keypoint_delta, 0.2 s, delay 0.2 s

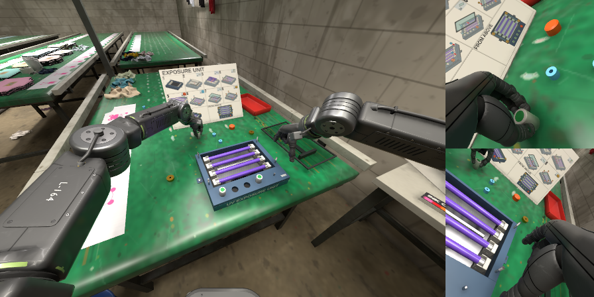R 200 330 366, 0 100 0, -26 0 97, 61, tips 13 -11 103, 13 89 104, 5 37 63, -9 34 55, -18 33 50. L -122 442 601, 0 100 0, -32 0 -95, 14, tips 13 -24 104, 20 -51 106, 5 -52 105, -8 -34 53, -17 -33 48. Base. Head 0 42. Camera 472, 0 67 74, 100 0 0

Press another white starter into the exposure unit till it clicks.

R500500500499500504501500496t500500500i500501500m500499500r500500500l501500499 L500453498505500514496500486t501488497i499508498m500505498r500500497l500500497 B500500500 E499500
